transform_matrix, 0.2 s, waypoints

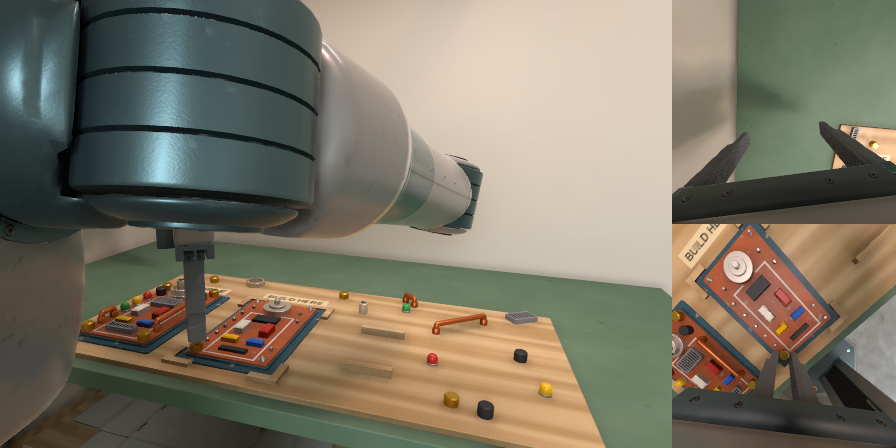R 419 -62 51, 0 0 -100, -88 -48 0, 21. L 804 276 112, 0 0 -100, 8 -100 0, 128. Base. Camera -135 -332 328, 97 13 -20, 14 -99 3
right matrix: 0.478 -0.878 0.004 0.419 -0.878 -0.478 -0.002 -0.062 0.003 -0.002 -1.000 0.051; gripper: 0.021
left matrix: 0.996 0.084 0.002 0.804 0.084 -0.996 0.000 0.276 0.002 0.000 -1.000 0.112; gripper: 0.128
base: 0.000 0.000 0.000

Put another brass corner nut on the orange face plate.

right matrix: 0.714 -0.700 0.003 0.445 -0.700 -0.714 -0.001 -0.080 0.003 -0.001 -1.000 0.086
